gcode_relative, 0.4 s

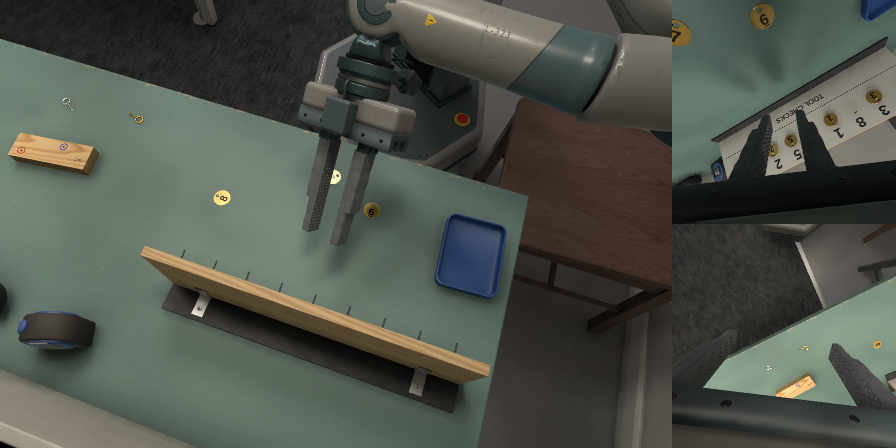R 641 49 220, 0 0 -100, 0 100 0, 128. L 604 477 81, 62 45 -64, -34 89 30, 33. Camera 724 662 620, -23 -31 -92, -82 58 1

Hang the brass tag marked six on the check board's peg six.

T2 G91 G1 X-65.4 Y-6.7 Z-35.2 A-21.6 B26.5 C-2.6 S33.4
